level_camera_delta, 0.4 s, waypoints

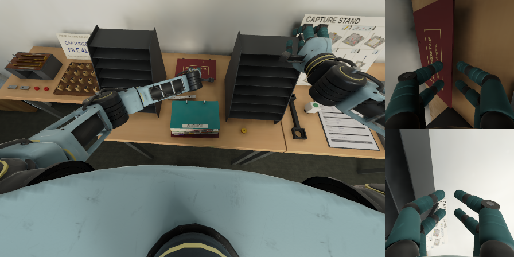R 329 280 421, 6 17 98, 2 -99 17, 14, tips 19 -15 131, 19 15 131, -19 15 131, -19 -15 131. L 10 561 531, 5 69 72, -5 72 -69, 20, tips 19 18 131, 19 -18 131, -19 -18 131, -19 18 131. Base. Head 4 67. Camera 614, 0 92 39, 100 0 0

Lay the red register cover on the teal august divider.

R500500500500500500501m500500500r500500500 L502517497499500500501t500500500i500500500m500500500r500501500 B500500500
